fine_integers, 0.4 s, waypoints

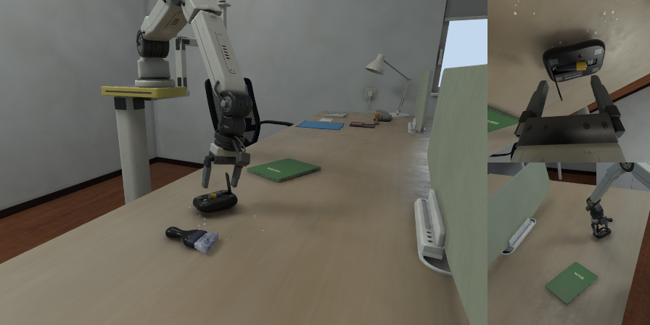R 521 -265 815, -19 -6 -98, -54 -82 16, 68. Camera 885 -887 1071, -42 86 -28, 90 44 1
52108,-26545,81474,28856,-8839,-2579,6800

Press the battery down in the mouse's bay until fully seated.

52219,-26586,79887,28857,-8829,-2576,6800
